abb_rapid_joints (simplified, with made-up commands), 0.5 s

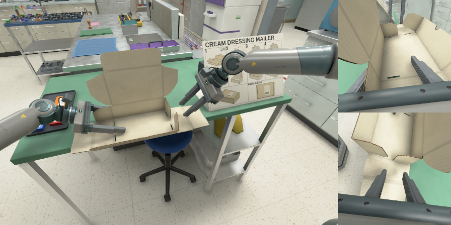R joints 109 61 -116 109 -71 45 -54, 622 -254 52, 27 51 -82, 96 -3 29, 46. L joints 69 37 -78 86 -49 48 -71, 662 8 21, -2 -91 -41, -100 4 -5, 93. Torso joints 604. Base. Camera 134 -27 488, 72 -23 -65, -31 -95 0
T_ROB_R: MoveAbsJ [109.0,60.7,-116.1,109.3,-71.2,45.0,-53.9], v10, fine, tool0;
T_ROB_R: g_MoveTo 46.2;
T_ROB_L: MoveAbsJ [69.4,36.7,-77.6,85.7,-48.7,47.9,-71.4], v10, fine, tool0;
T_ROB_L: g_MoveTo 93.2;
Set_torso [603.6];
Set_base [0.0,0.0,0.0];

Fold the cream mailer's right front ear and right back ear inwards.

T_ROB_R: MoveAbsJ [102.0,74.4,-111.9,104.7,-50.3,57.6,-76.5], v200, fine, tool0;
T_ROB_R: g_MoveTo 90.4;
T_ROB_L: MoveAbsJ [68.9,36.7,-78.5,85.9,-50.5,46.9,-72.2], v20, fine, tool0;
T_ROB_L: g_MoveTo 93.0;
Set_torso [607.3];
Set_base [-0.1,0.0,0.0];
